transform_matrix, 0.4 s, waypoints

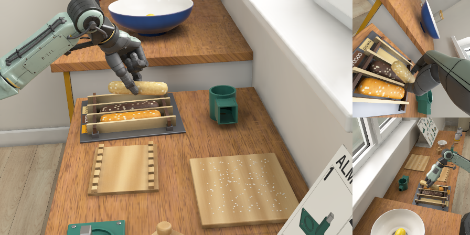R 588 79 903, 35 -17 -92, 42 91 -1, 15, tips 20 33 149, 20 81 150, 9 54 76, -14 51 67. Camera 384 -1215 1433, 21 88 -44, 97 -25 -4
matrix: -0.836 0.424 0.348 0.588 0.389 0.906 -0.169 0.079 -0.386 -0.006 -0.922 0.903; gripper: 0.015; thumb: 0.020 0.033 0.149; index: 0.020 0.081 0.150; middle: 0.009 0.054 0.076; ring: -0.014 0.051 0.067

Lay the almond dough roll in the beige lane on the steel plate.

matrix: -0.911 0.167 0.377 0.574 0.154 0.986 -0.064 0.150 -0.383 0.000 -0.924 0.895; gripper: 0.001; thumb: 0.020 0.042 0.147; index: 0.021 0.073 0.148
